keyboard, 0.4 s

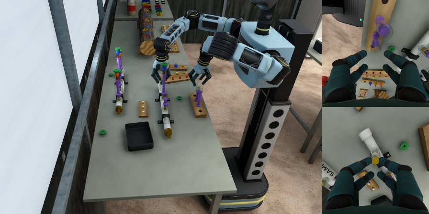R 18 785 1281, 0 100 0, 91 0 -42, 12, tips 19 -14 131, 19 14 131, -19 12 130, -19 -11 129. L 224 757 1236, -8 97 23, -94 0 -33, 36, tips 18 26 131, 19 -26 131, -19 -26 131, -19 26 131. Base. Camera 904, 1 61 79, 100 -2 0

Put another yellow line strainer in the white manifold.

R> f13 w1 x12 middle 0 0 -1 ring 0 0 -1 L> a2 f39
